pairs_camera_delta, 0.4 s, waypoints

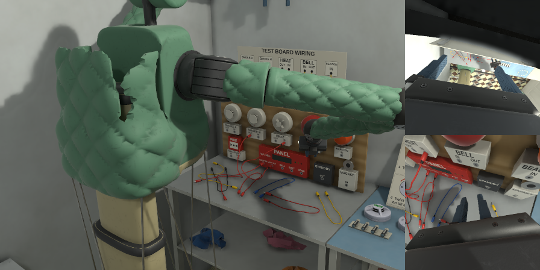R 475 83 1829, 16 49 86, 98 1 -19, 24. L 339 -604 1924, 5 94 34, 76 18 -63, 110. Camera 921, -6 -94 -34

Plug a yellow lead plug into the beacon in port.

R: position x=+73 y=+141 z=-35 rotation rx=+1.2 ry=-8.3 rz=-3.2 | L: position x=+0 y=+0 z=+1 rotation rx=+0.0 ry=+0.0 rz=+0.0
